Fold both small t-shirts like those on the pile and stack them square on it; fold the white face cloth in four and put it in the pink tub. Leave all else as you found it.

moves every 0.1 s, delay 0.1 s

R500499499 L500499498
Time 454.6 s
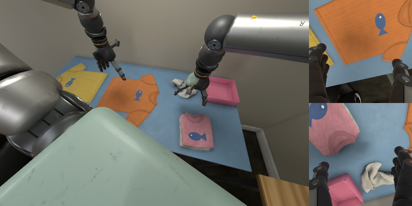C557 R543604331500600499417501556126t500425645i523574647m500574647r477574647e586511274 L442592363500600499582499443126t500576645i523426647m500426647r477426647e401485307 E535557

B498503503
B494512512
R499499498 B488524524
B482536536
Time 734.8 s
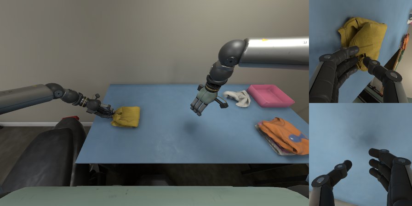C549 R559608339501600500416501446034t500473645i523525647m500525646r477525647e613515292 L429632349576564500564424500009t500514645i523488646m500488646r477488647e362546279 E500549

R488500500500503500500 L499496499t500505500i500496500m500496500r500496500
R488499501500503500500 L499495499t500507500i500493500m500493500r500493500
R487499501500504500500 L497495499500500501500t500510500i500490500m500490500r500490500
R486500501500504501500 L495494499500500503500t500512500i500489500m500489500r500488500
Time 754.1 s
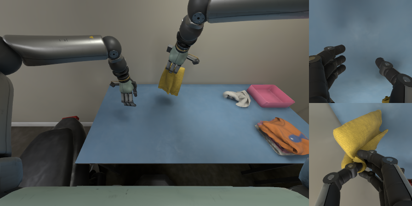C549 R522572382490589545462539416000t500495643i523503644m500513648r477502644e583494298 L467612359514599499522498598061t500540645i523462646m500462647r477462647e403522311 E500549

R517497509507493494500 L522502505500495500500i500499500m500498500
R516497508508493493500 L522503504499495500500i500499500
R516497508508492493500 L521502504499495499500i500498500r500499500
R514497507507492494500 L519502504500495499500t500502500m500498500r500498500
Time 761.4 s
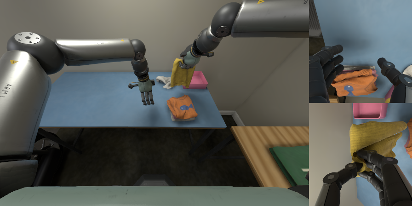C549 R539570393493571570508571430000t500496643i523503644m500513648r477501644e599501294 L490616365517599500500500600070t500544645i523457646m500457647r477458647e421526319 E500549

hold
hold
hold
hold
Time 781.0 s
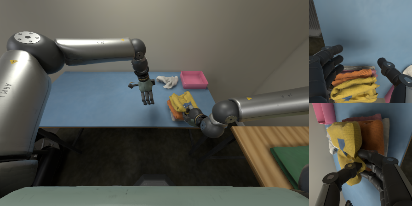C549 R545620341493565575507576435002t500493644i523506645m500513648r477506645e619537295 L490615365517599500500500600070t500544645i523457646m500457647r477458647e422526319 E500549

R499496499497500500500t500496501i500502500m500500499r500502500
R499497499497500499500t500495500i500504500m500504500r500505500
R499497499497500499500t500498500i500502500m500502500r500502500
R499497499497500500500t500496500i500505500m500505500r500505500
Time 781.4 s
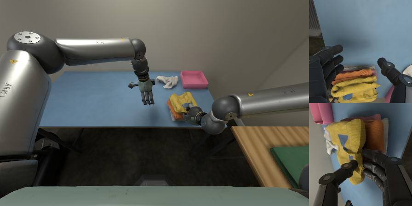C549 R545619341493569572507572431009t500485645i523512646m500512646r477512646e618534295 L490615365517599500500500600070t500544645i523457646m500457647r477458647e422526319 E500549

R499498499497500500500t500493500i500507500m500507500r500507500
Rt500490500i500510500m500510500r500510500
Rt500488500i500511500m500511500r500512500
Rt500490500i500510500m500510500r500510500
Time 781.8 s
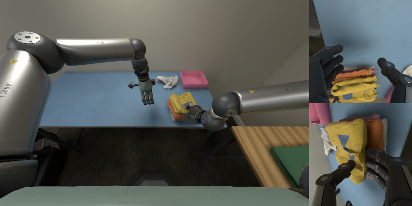C549 R546619341493572569507570429022t500479645i523519646m500519646r477519646e618533295 L490615365517599500500500600070t500544645i523457646m500457647r477458647e422526319 E500549

R499499499499500500500t500499500i500501500m500501500r500501500
R499498498497500499500t500499500i500501500m500501500r500501500
R499498496494500499500t500497500i500502500m500502500r500502500
R498497493493500500500
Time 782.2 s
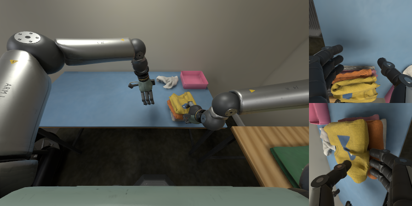C549 R546619341494573568508568427035t500473645i523526646m500526646r477526646e617532295 L490615365517599500500500600070t500544645i523457646m500457647r477458647e422526319 E500549

R499496491493500499500t500498500i500501500m500501500r500501500
R500496489493500499500t500498500i500502500m500502500r500502500
R500496489492500499500
R500495489492500499500
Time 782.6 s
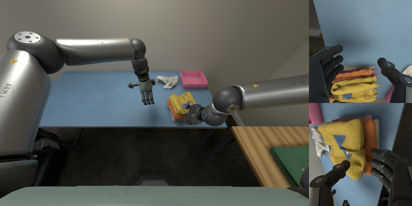C549 R546618338494580560508560420040t500470645i523528646m500528646r477528646e617528295 L490615365517599500500500600070t500544645i523457646m500457647r477458647e422526318 E500549

R500494490493500499500t500499500i500502500m500502500r500501500
R500495492493500500500t500499500r500501500
R501494495493500499500
R501493497492500499500
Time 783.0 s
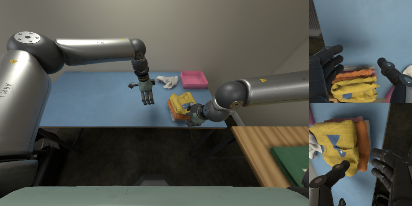C549 R546616334495586550509550414044t500469645i523530646m500530646r477530646e617525293 L490615365517599500500500600070t500544645i523457646m500457647r477458647e422526319 E500549

R500491499492500499500
R500488500493500499500
R501486500493500499500
R501483500492500500500
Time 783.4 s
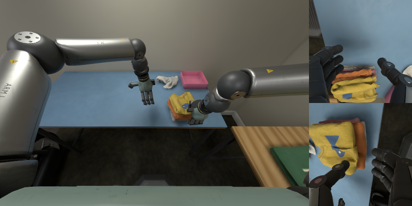C549 R547613333497592540510540409044t500468645i523531646m500531646r477530646e617522292 L490615365517599500500500600070t500544645i523457646m500457647r477458647e422526318 E500549

R501482499492500500500
R501483499493500499500e495487499
R501483500493500499500e493482498
R500485500492500499500e492483499
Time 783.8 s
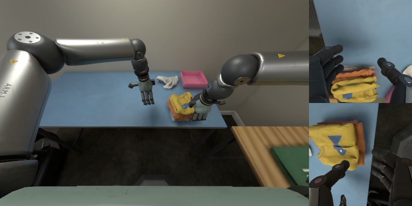C549 R548606333497596529510529405044t500468645i523531646m500531646r477530646e616518290 L490615365517599500500500600070t500544645i523457646m500457647r477458647e422526319 E500549

R500486500492500499500e491486500
R500488500493500499500e491487501
R501491500493500499500e491489502
R500495499e494493502
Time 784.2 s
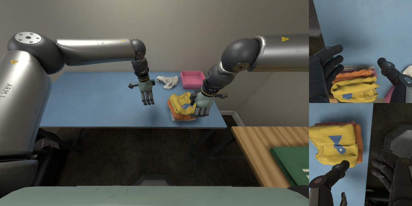C549 R548601333499598518510518402044t500468645i523531646m500531646r477530646e613511289 L490616365517599500500500600070t500544645i523457646m500457647r477458647e422526319 E500549

R499498499
R499499499500500500500
hold
hold
B505500500
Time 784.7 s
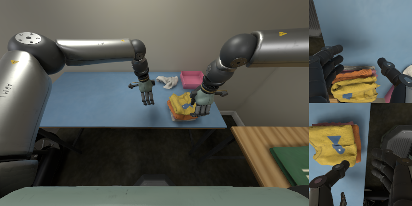C549 R548600333499599514510514401044t500468645i523531646m500531646r477530646e612509289 L490616365517599500500500600070t500544645i523457646m500457647r477458647e422526319 E500549

B515500500
B525499500
B534498500
B541498500
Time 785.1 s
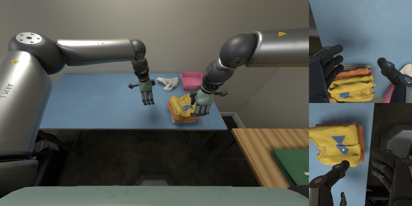C549 R548599334499599514510514402044t500468645i523531646m500531646r477530646e612509291 L490615366517599500500500600070t500544645i523457646m500457647r477458647e422527321 E500549

B547499501
B549499501
B549498500
B548498500
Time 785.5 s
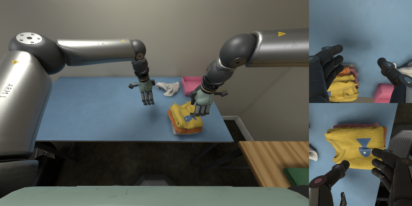C549 R548600333499599514510514401044t500468645i523531646m500531646r477530646e612509289 L490616366517599499500501600070t500544645i523457646m500457647r477458647e422527318 E500549

B544498501
B537499500
B530499500
B520499500
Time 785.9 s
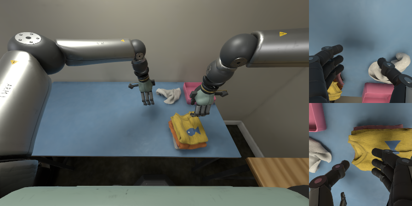C549 R548600332499599514510514401044t500468645i523531646m500531646r477530646e612509288 L490616365517599499500501600070t500544645i523457646m500457647r477458647e422526318 E500549

B510500501
hold
hold
hold
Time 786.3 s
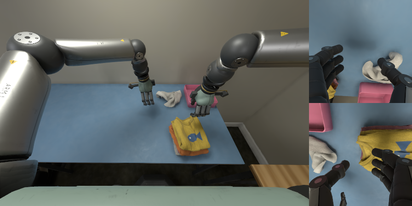C549 R548600332499599514510514401044t500468645i523531646m500531646r477530646e612509288 L490616365517599499500501600070t500544645i523457646m500457647r477458647e421526318 E500549

hold
hold
hold
hold
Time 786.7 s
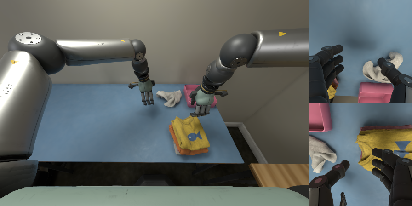C549 R548600333499599514510514401044t500468645i523531646m500531646r477530646e612509289 L490616365517599500500500600070t500544645i523457646m500457647r477458647e422526319 E500549

hold
hold
Li500501500
L502501500500504501500t500498500m500501500r500501500
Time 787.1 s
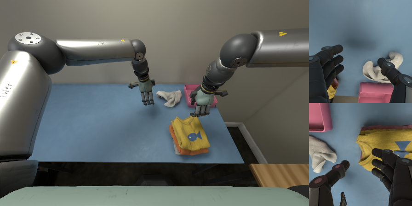C549 R548600333499599514510514401044t500468645i523531646m500531646r477530646e612509289 L490616365517599500500500600070t500544645i523457646m500457647r477458647e422526319 E500549

L504502501501507501500t500494500i500503500m500503500r500503500
L506502501501508501500t500497500i500502500
L508503502501509502500t500496500i500503500
L509504503501509502500t500499500i500501500
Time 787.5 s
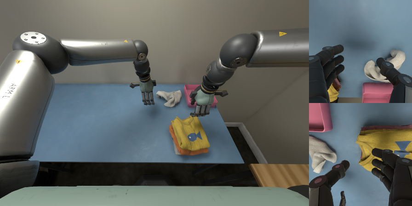C549 R548600333499599514510514401044t500468645i523531646m500531646r477530646e612509289 L492617366515599499508500600065t500541645i523459646m500459647r477459647e425526319 E500549

L510505503501508501500t500498500i500501500m500501500
L512506503501509501500t500494499i500503500m500503500r500503500
L512506503501509502500t500497500
L513507504501508502500t500499500i500501500m500501500r500501500
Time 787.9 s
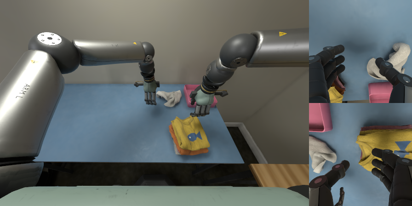C549 R548600333499599514510514401044t500468645i523531646m500531646r477530646e612509289 L497619368513599498522499598061t500539645i523461646m500460647r477461647e433527320 E500549

L514507504501508501500t500495500i500503500m500503500r500503500
L513507504501509501500t500498500m500503500r500503500
L513507504502509501500i500501500m500501500r500501500
L514507504502508501500t500494499i500504500m500504500r500504500
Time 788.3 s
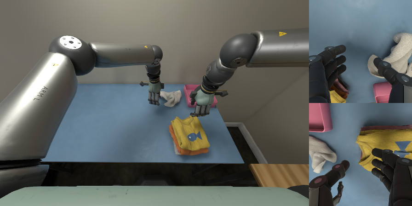C549 R548600333499599514510514401044t500468645i523531646m500531646r477530646e612509289 L503623370510599498535499594054t500535645i523464646m500463647r477464647e443529320 E500549

L514507504501508502500t500497500i500503500m500503500r500503500
L514506504501508502500t500500501i500501500m500501500r500501500
L514506504501508501500t500497500i500502500m500502500r500502500
L513507504501509501500t500499500
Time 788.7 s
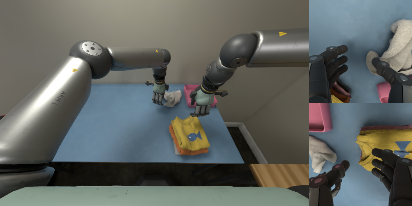C549 R548600333499599514510514401044t500468645i523531646m500531646r477530646e612509289 L509626372507600498547498588049t500533645i523466646m500466647r477466647e454531320 E500549

L512506504501509501500t500497500i500505500m500505500r500505500
L510506503501508502500t500498500i500505500m500505500r500505500
L510506503501508502500t500498500i500501500m500501500r500501500
L509505502502508501500t500493498i500502499m500503499r500503499
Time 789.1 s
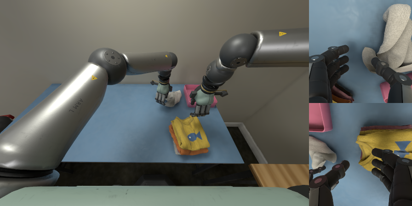C549 R548600333499599514510514401044t500468645i523531646m500531646r477530646e612509289 L515630374505600498558499581044t500531645i523470647m500469647r477470647e466535317 E500549

L508503502502509501500t500497500i500503500m500503500r500503500
L505502501501509501500t500499500i500501500m500501500r500501500
L504502500501508501500t500497500i500502500m500502500r500502500
L502501499t500500501i500501500
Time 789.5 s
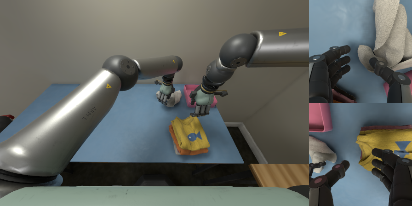C549 R548600333499599514510514401044t500468645i523531646m500531646r477530646e612509289 L519632376503600499569499573038t500527644i523472646m500472647r477472647e473538315 E500549

Li500500501m500501500r500501500
L498499499500500500500t500496499i500503500m500503500r500503500
Lt500499500i500501500m500501500r500501500
L499499498t500498500
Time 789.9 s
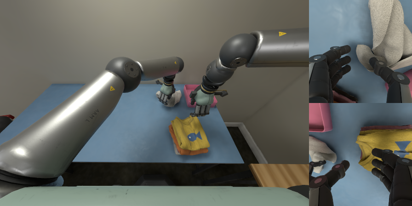C549 R548600333499599514510514401044t500468645i523531646m500531646r477530646e612509289 L519632376502600500571499570036t500527645i523472647m500473646r477473646e475539314 E500549

Lt500502500i500501500m500501500r500501500
hold
L498499497
Li500501500
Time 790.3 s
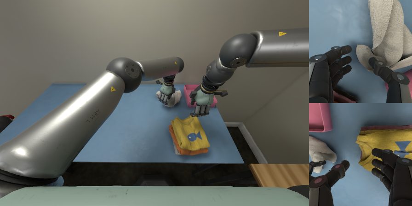C549 R548600333499599514510514401044t500468645i523531646m500531646r477530646e612509289 L520632376502600500571499570034t500526645i523474647m500474646r477475646e475539314 E500549

hold
hold
L498501498500501500500
L499504498501502500500
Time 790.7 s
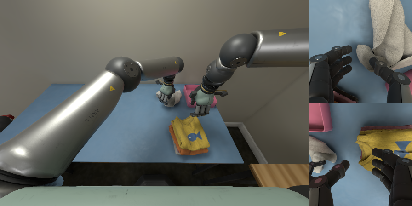C549 R548600333499599514510514401044t500468645i523531646m500531646r477530646e612509289 L519632376502600500571499570035t500527645i523475646m500475646r477475646e475539314 E500549

L499507498501503500500
L499508498
L500509498500502500500
L500510498500502500500
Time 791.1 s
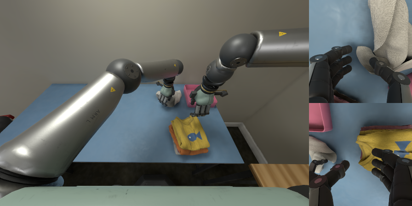C549 R548600333499599514510514401044t500468645i523531646m500531646r477530646e612509289 L520636376502600500574498568035t500527645i523475646m500475646r477475646e474540314 E500549

L500510497501502500500
L499509498501503500500
L499507498
L499505498501502500500
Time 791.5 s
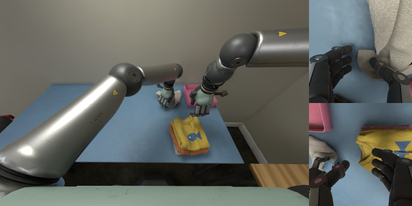C549 R548600333499599514510514401044t500468645i523531646m500531646r477530646e612509289 L520640376502600501576498565034t500527644i523475646m500475646r477475646e475543314 E500549

Lt500500501
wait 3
L499500498
hold
L499501498
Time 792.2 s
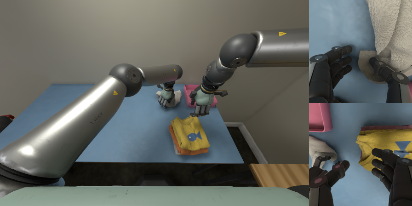C549 R548600333499599514510514401044t500468645i523531646m500531646r477530646e612509289 L520642376502600502577498564034t500527645i523475646m500475646r477475646e475544315 E500549

L498501498
L498501498
hold
L499501498
hold
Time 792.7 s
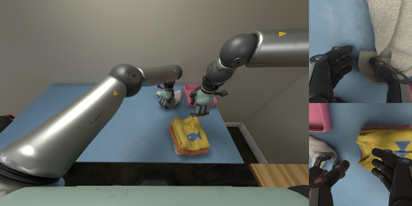C549 R548600333499599514510514401044t500468645i523531646m500531646r477530646e612509290 L520642376502600502577497564034t500527645i523475646m500475646r477475646e475544315 E500549

L498501498
L498502498t500500499
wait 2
Lt500501500
Lt500501501
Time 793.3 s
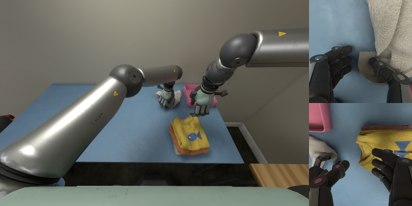C549 R548600333499599514510514401044t500468645i523531646m500531646r477530646e612509290 L520642376502600502577497564034t500526645i523475646m500475646r477475646e475544315 E500549

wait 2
Lt500501501
Lt500502501
L498502498500500500500
L498502497500500499500
hold
L499501498500500499500t500499500i500501500m500501500r500501500
L499501498t500499500m500500501r500501500
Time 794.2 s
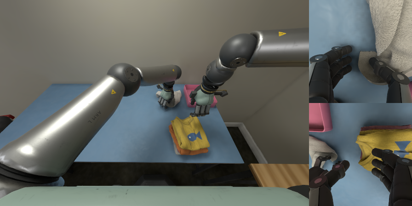C549 R548600333499599514510514401044t500468645i523531646m500531646r477530646e612509290 L520642376503600502577496564034t500526645i523475646m500475646r477475646e474544315 E500549

Lt500495499i500502500m500502500r500502500
Lt500499500i500501500m500501500r500501500
hold
Lt500494499i500503499m500504499r500503499
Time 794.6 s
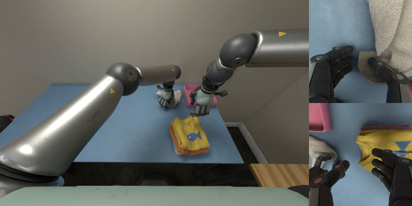C549 R548600333499599514510514401044t500468645i523531646m500531646r477530646e612509290 L520643376504600502577496564030t500524644i523476646m500476647r477477646e473544316 E500549

L498501498t500500501i500501500m500501500r500501500
Lt500498500i500501500m500502500r500501500
L499501498t500494499i500503500m500503500r500503500
Lt500499500i500502500m500503500r500502500
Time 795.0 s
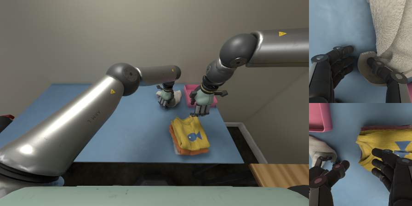C549 R548600333499599514510514401044t500468645i523531646m500531646r477530646e612509290 L520643376504600502577496564027t500522644i523478646m500478646r477478646e473544316 E500549

Lt500501500i500500501m500501500r500499500
Lt500496499i500502499m500503499r500502499
L498501498t500501501i500501500m500501500r500500501
Li500501500m500500501r500499500
Lt500496499i500503500m500502500r500502500
L498501498t500490497i500506499m500506499r500506499
Lt500488496i500507498m500508498r500507498
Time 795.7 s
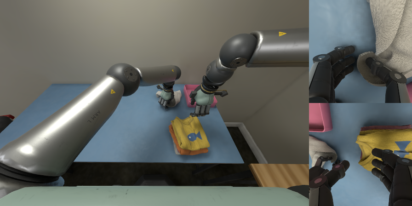C549 R548600333499599514510514401044t500468645i523531646m500531646r477530646e612509290 L520643376504600502577496564021t500519644i523480646m500481647r477479646e473544316 E500549

L498501498i500506498m500506498r500506498
L498501498t500506503i500499501m500499501r500499501
Lt500508504i500496502r500497502
L498501499t500503502i500499501m500500501r500499501
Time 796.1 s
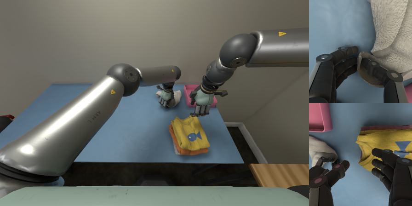C549 R548600333499599514510514401044t500468645i523531646m500531646r477530646e612509289 L520644376504600502577496564005t500510641i523487645m500487645r477486645e473544315 E500549

L499502499t500495499i500503499m500504499r500503499
Lt500490497i500506498m500507498r500506498
Li500506498
Lt500492497i500505499m500505498r500504499
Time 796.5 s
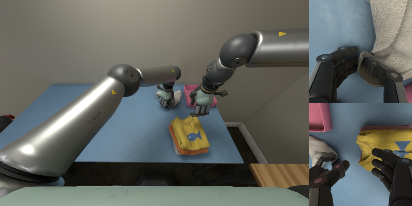C549 R548600333499599514510514401044t500468645i523531646m500531646r477530646e612509290 L520644376504600502577496564004t500510642i523487645m500488645r477486645e473545316 E500549

Lm500506498r500503499
Lt500493497i500502500r500502500
Lr500502500
L498501498m500507498
Lt500493498i500501500
Lr500501500
Li500501500
Lt500493497i500502500m500508498r500502500
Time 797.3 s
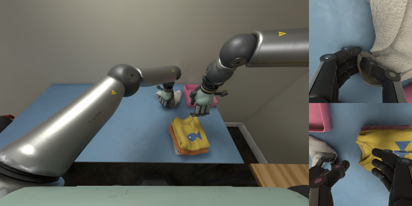C549 R548600333499599514510514401044t500468645i523531646m500531646r477530646e611509290 L520643376504600502577496564002t500507642i523493644m500488646r477492644e473545315 E500549

Lt500492497
L499499499m500509498
L498496498
L497493497501499499500t500492496i500502499m500510497r500502499
L497488498t500492496e493496503
L498484498501499499500m500510497e495495502
